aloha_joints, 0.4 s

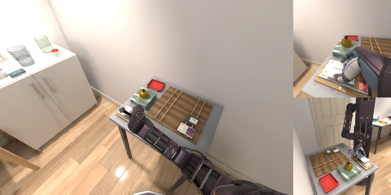R joints 23 12 -44 100 -16 -71 109, 554 -1 839, 49 49 -72, 71 -71 0, 27, tips 12 10 104, 13 63 105, 5 37 56, -9 35 50, -18 34 45. Torso joints 666. Base. Head -10 47. Camera 129 -15 1387, 68 -12 -73, -17 -99 0
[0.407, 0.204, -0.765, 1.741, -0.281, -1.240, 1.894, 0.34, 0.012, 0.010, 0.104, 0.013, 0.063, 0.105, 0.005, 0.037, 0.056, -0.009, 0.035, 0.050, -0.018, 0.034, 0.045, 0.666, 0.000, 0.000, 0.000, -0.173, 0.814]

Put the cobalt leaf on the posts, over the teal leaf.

[0.434, 0.149, -0.769, 1.648, -0.315, -1.204, 1.920, 0.15, 0.013, 0.016, 0.104, 0.013, 0.057, 0.104, 0.005, 0.037, 0.055, -0.009, 0.035, 0.050, -0.018, 0.034, 0.045, 0.666, 0.000, 0.000, 0.000, -0.172, 0.813]
